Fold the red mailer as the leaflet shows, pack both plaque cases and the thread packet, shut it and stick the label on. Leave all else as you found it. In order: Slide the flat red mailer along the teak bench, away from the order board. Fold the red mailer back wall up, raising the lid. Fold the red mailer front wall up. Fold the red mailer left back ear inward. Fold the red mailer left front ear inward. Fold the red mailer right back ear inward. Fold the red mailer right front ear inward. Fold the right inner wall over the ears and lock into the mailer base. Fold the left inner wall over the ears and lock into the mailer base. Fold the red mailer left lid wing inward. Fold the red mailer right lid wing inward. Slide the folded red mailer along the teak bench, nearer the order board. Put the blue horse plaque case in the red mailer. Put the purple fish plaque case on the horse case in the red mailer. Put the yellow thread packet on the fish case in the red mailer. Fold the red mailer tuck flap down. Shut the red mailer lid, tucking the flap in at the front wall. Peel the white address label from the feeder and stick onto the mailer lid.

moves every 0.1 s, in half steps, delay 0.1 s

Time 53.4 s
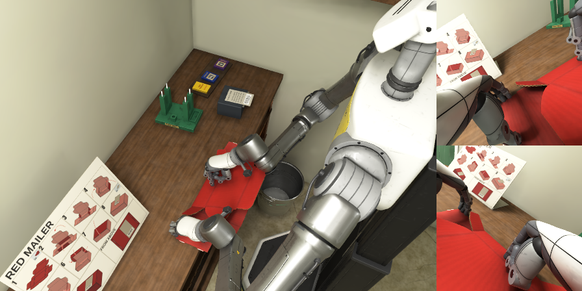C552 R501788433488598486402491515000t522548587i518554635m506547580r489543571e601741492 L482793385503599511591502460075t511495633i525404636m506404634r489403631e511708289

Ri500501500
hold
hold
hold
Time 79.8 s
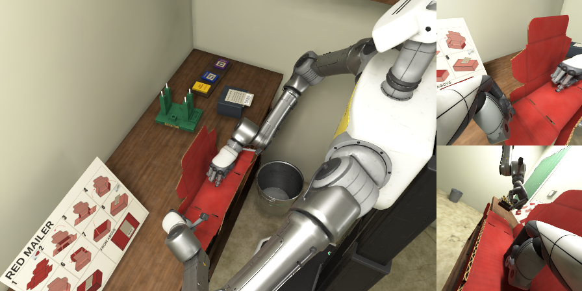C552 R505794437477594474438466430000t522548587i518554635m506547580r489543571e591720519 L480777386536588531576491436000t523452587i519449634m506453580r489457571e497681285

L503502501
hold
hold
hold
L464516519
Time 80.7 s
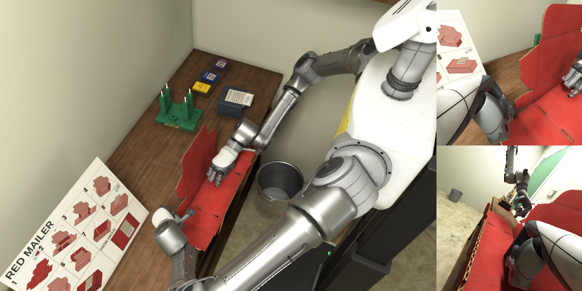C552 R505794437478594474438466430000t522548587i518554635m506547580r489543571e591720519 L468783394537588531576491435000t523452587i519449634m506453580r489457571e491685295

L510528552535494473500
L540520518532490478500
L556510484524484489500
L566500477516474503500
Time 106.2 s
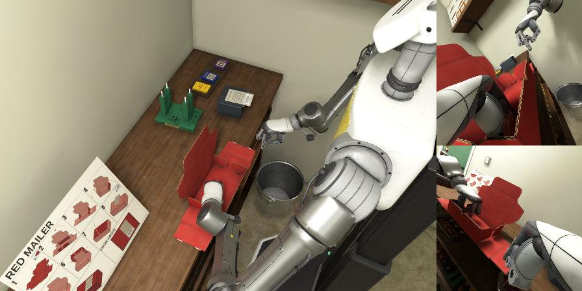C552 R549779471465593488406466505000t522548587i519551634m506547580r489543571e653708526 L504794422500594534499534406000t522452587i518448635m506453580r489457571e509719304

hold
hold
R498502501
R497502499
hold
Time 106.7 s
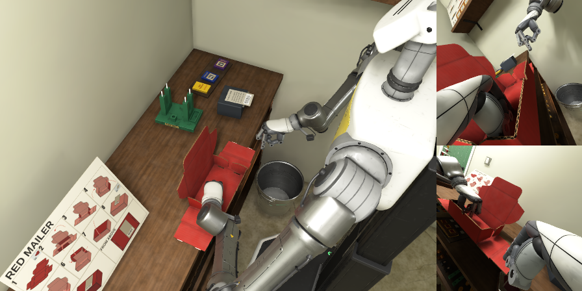C552 R549779471466593488406466505000t522548587i519551634m506547580r489543571e653708526 L504794422500594534499534406000t522452587i518448635m506453580r489457571e510719304

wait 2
Rt500501502i499504501
Rt498500516i499519504m500501512
Rt494483540i499536505m499511534
Rt488453544i504547502m499541550
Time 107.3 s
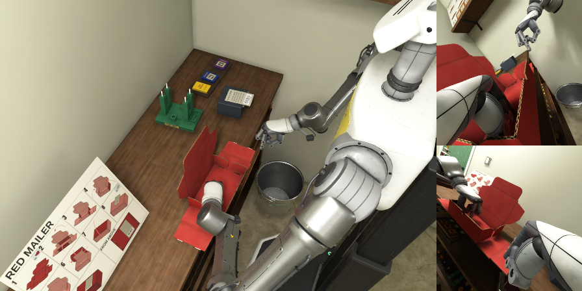C552 R549779471465593488406466505000t522548597i518560637m506547588r489543571e653709526 L504794422500594534499534406000t522452587i518448635m506453580r489457571e510719304

Rt489447529i505540499m500556541
Rt493460507i506527496m501546519
Rt497482498i504515496m501526502
Rt499493498m501514499
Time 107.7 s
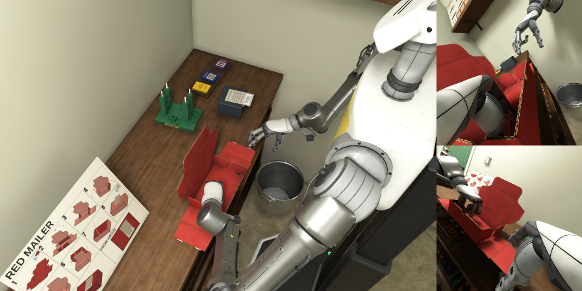C552 R549779471466593488406466505088t510497635i523605637m506599636r489543571e653709526 L504794422500594534499534406000t522452587i518448635m506453580r489457571e510719304

hold
hold
Re518510485
Re545530454
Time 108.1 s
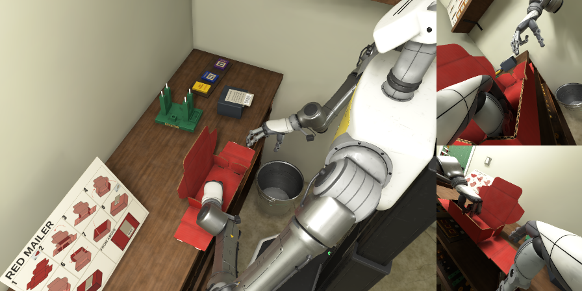C552 R549779471466593488406466505104t509490633i525612635m507612635r489543571e653709526 L504794422500594534499534406000t522452587i518448635m506453580r489457571e510719304

Re562542431
Re561544421
Re554542419
Re546540420
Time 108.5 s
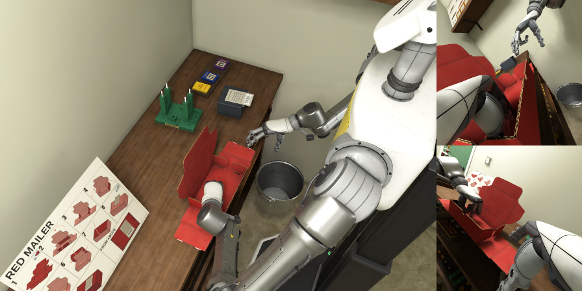C552 R549779471466593487406466504104t509490633i525612635m507612635r489543571e664716513 L504794422500594534499534406000t522452587i518448635m506453580r489457571e509719304

Re538538421
Re531534421
Re527532420
Re522532418
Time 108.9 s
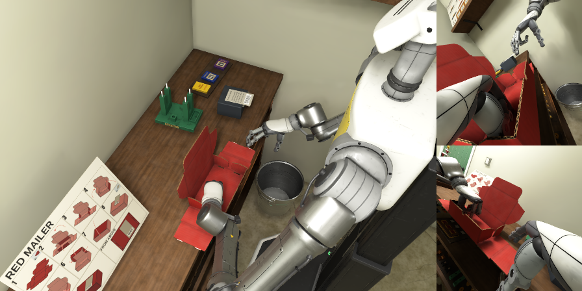C552 R549779471466593487406466505104t509490633i525612635m507612635r489543571e672724497 L504794422500594534499534406000t522452587i518448635m506453580r489457571e509720304

Re515530416
Re510528416
Re504530409
Re499530403
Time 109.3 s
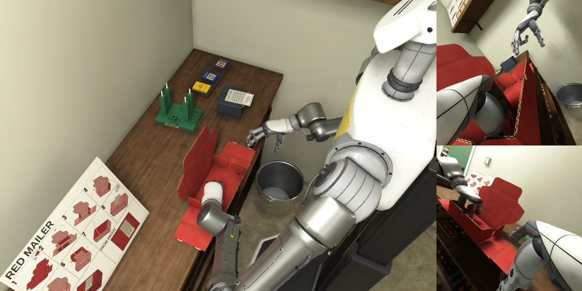C552 R549779471465593487406466505104t509490633i525612635m507613635r489543571e675730480 L504794422500594534499534406000t522452587i518448635m506453580r489457571e510719304

Re491528397
Re483528392 Li498485503
Re479522412
hold
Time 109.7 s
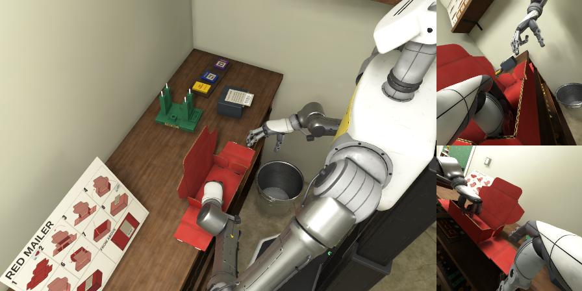C552 R549779471465593487406465505104t509490633i525612635m507613635r489543571e674736459 L504794422500594534499534406000t522452587i518448635m506453580r489457571e510720304

hold
hold
hold
hold
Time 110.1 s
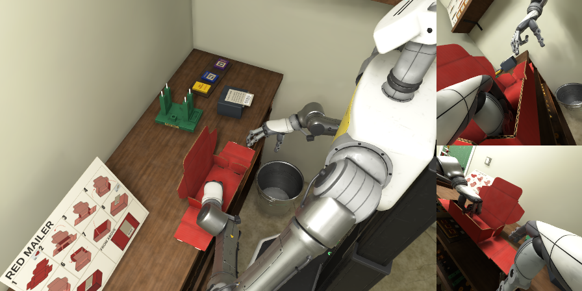C552 R549779471465593488406466505104t509490633i525612635m507613635r489543571e672737453 L504794422500594534499534406000t522452587i518447635m506453580r489457571e510720304

hold
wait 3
R511534500501492515500t501505501i500495501m500497500
R525566498504486528500t501508501i500492501m500494500
R534580499504486535500t502511501i500489501m500491501
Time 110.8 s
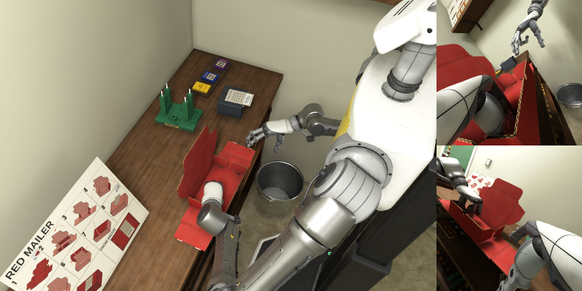C552 R549782470462592487408462502104t509491633i525611635m507612635r489543571e675736456 L504794422501594534499534406000t522452587i518447635m506453580r489457571e510720304

R535582498504486535500t502511500i500490500m500490500
R534584501503486533500t502510500i500490500m500489500
R534584505505488532500t501504500i500496500m500489500
R529578509506486534500t501504500i500496500m500495500
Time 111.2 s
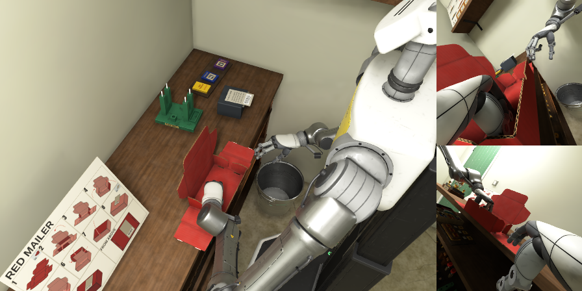C552 R555798468441580485421440491077t511505634i525597636m507600635r489543571e677727485 L504794422500594534499534406000t523452587i518447635m506453580r489457571e510720304

R518568508504484535500t501503500i500496500m500495500
R503554508505482537500t500508500i500497500m500498500r500500499 Li497485503
R490546508505482537500t500501500i501500500m500499500r500501500
R474538509504484530500t500503500i500499500m500498500
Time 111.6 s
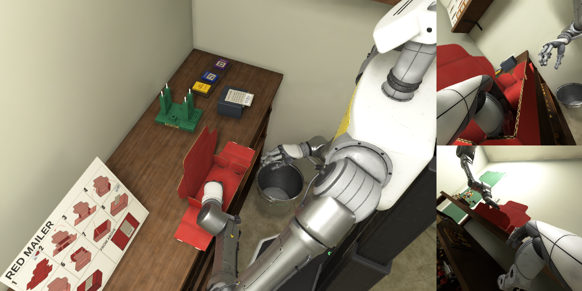C552 R559812470423562482441421481066t512510634i525592636m507592635r489543571e659730499 L504794422500594534499534406000t522452587i518447635m506453580r489457571e510720304

R463528509502488525500t500498500m500499500
R460516508501492515500i500499500
R466506506r500499500
R472502506500500500500
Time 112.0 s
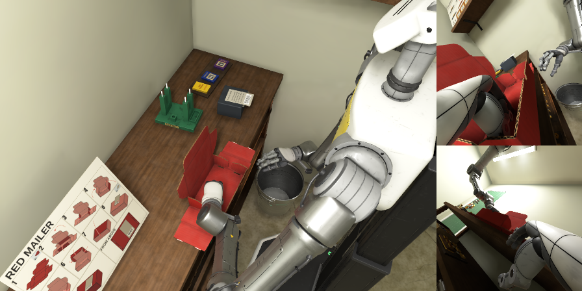C552 R554817472415547476459412475064t512511634i525591636m507591635r489544571e641739495 L504794422500594534499534406000t522452587i518447635m506453580r489457571e510720304

R477500506
R485500505
hold
hold
